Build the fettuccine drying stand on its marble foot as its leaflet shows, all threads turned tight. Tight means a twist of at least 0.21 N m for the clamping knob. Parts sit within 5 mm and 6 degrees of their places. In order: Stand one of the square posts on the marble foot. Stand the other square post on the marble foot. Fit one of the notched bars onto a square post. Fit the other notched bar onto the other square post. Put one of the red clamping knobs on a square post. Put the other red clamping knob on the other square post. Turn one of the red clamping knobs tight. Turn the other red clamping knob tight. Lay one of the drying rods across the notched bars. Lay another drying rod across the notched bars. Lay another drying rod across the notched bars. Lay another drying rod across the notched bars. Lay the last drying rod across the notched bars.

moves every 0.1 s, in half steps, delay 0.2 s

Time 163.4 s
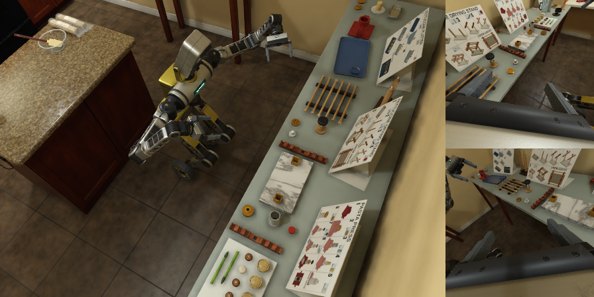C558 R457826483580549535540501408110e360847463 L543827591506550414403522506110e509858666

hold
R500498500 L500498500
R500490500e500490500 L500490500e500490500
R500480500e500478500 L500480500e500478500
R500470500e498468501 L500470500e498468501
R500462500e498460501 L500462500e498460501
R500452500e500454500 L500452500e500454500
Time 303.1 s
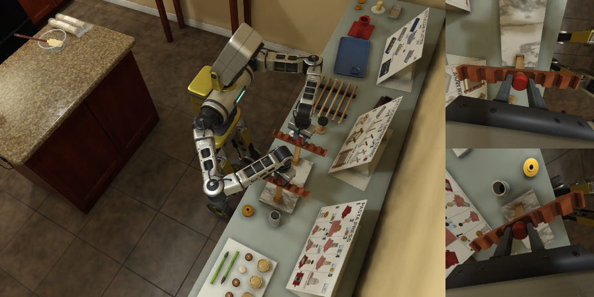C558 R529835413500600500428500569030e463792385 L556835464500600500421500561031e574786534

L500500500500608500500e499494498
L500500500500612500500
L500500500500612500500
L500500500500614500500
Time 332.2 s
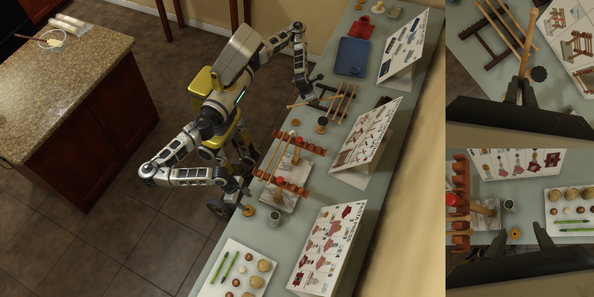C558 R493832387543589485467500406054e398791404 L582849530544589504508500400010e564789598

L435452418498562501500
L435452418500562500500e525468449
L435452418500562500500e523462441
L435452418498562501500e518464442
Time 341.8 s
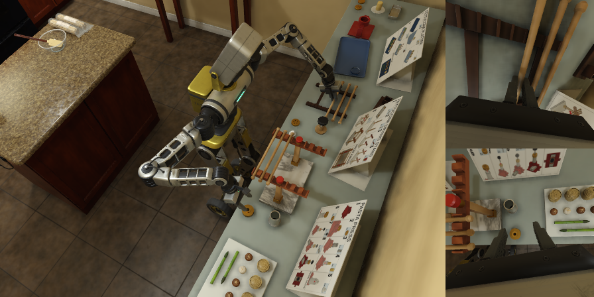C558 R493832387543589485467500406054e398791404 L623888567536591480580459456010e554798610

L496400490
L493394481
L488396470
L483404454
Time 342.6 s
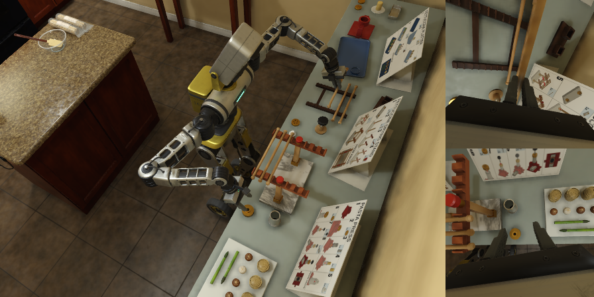C558 R493832387543589485467500406054e398791404 L618849552536592481581460457010e549792614

L462460404e540484461
L461468399e546484453
L461472399e550484443
Re498494501 L461472399e550482436
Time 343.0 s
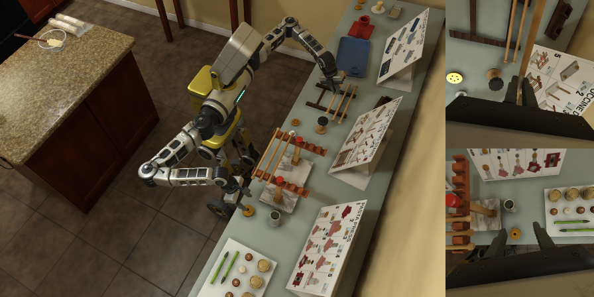C558 R493832387543589485467500406054e398792404 L609839529536591481581460457010e558789606

L460474398e549478430
L460474398
L460474398
L461474399497498499500
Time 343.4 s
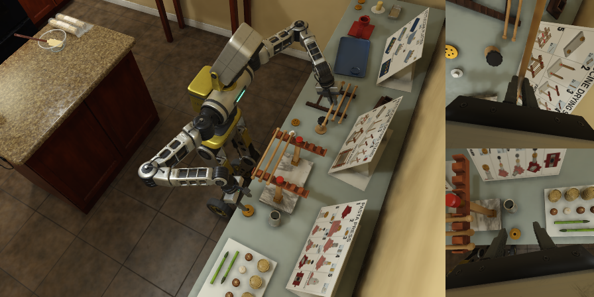C558 R493832387543589485467500406054e398791404 L602834510536592481581460456010e568785591

L461474399
L461472399
L460472398e515468395
L459472399e507470393
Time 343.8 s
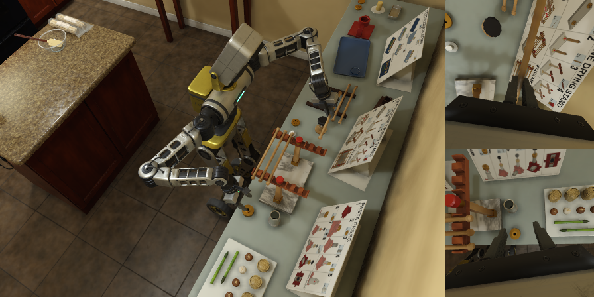C558 R493832387543589485467500406054e398791404 L593828489536591481581459458010e575781571

L460472400e499476395
L461474399
L461474399500500500500
L460474398
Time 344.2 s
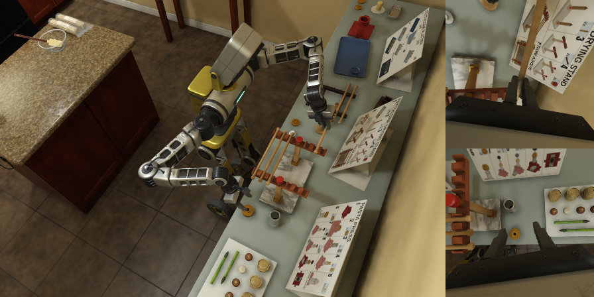C558 R493832387543589485467500406054e398791404 L584822464536592481581460458010e575775548

L459478399
L459486399
L461500399
L462518401
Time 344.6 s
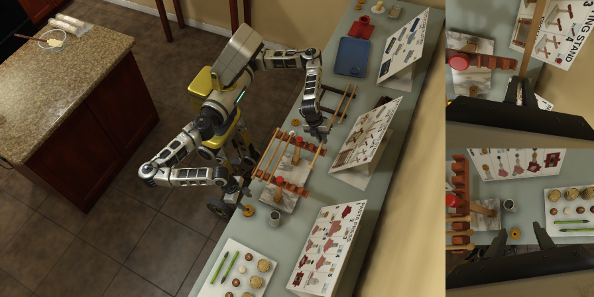C558 R493832387543589485467500406054e398791404 L576818445536592482581460458010e568773526

L466540415
L477562439
L488566465
L498556485
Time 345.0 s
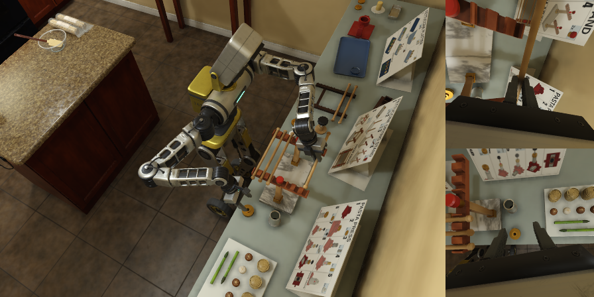C558 R493832386543589485467500406054e398791404 L569826427536592482581460458010e559777508

L501534494
L500516500
hold
hold
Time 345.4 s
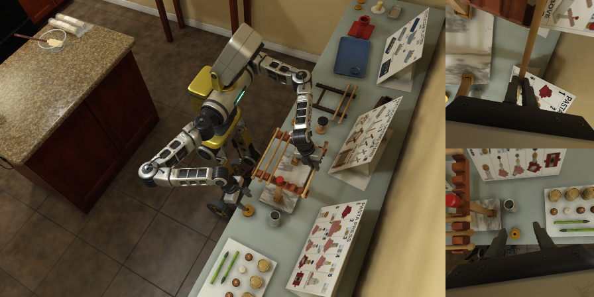C558 R493832387543589485467500406054e398791404 L569834425536591481581460458010e558782506

L500500500500498500500
hold
hold
L501514502
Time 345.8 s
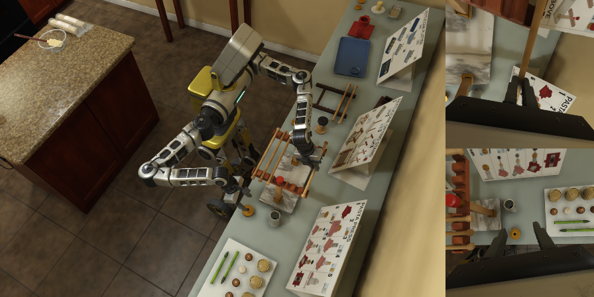C558 R493832387543589485467500406054e398791404 L569834425536591481581460458010e558782506

L499526503
L499530503
L498524501
L500512500
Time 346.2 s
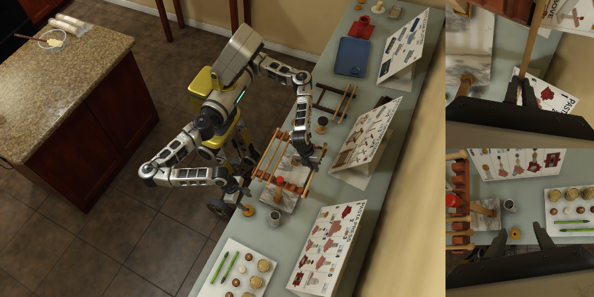C558 R493832387543589485467500406054e398791404 L569838425536591481581460458010e559784507

hold
L500500500
hold
L500500500500500500513
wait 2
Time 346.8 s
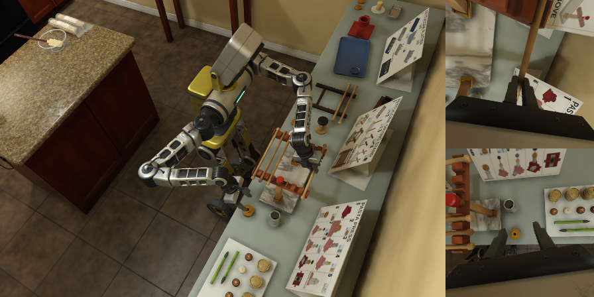C558 R493832387543589485467500406054e398791404 L569840425536591481581460458010e559785507

hold
L498496501
L495478503
L493454507
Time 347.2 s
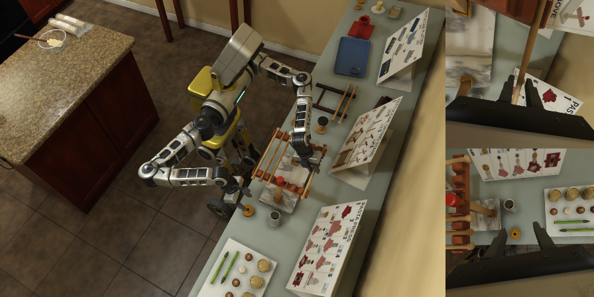C558 R493832387543589485467500406054e398791404 L568839425536591482581460458023e559785507

L498430515
L508420528
L524434554
L537462578
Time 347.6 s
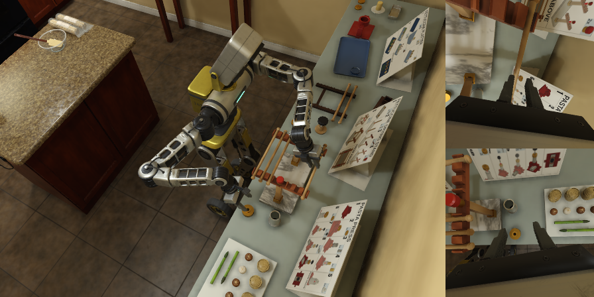C558 R493832387543589485467500406054e398791404 L568826429536591481581459458023e560778510

L545490592500500500500e549484587
L544510595
L544524595
L543532593
